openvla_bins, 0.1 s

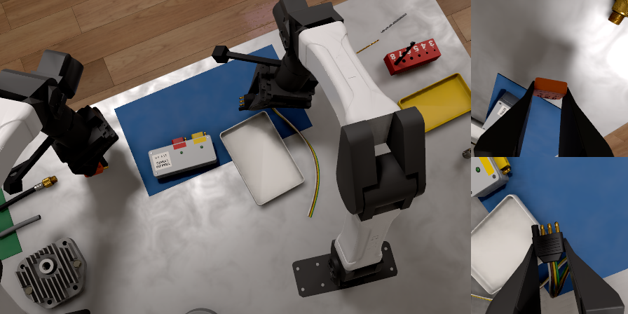R 33 -113 875, -23 35 91, -2 -93 36, 32. L -286 18 851, 24 33 91, -60 -69 41, 33. Camera 902, 0 -22 -98

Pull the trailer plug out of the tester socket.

128 129 128 128 128 127 74 129 129 128 128 128 130 77
